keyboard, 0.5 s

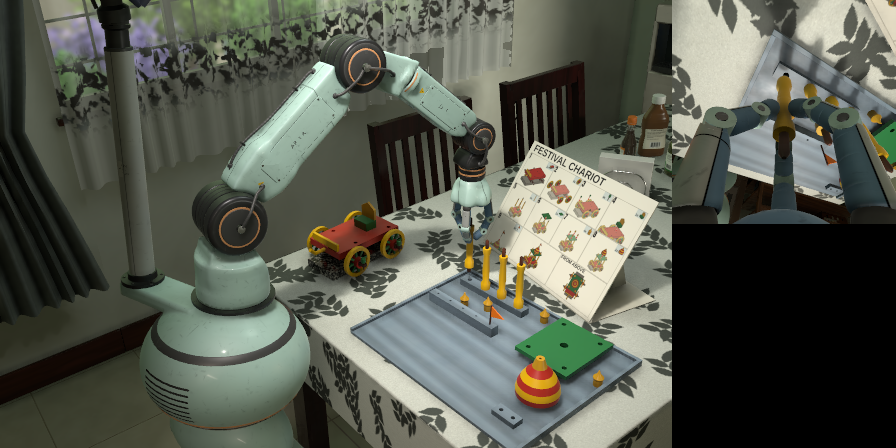R 264 813 1439, 0 100 0, 59 0 -80, 11, tips 0 -13 146, 12 7 146, -11 6 146. Base. Camera 961, -3 47 88, 100 6 0

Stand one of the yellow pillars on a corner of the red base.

> a61 r24 w68 q1 x11
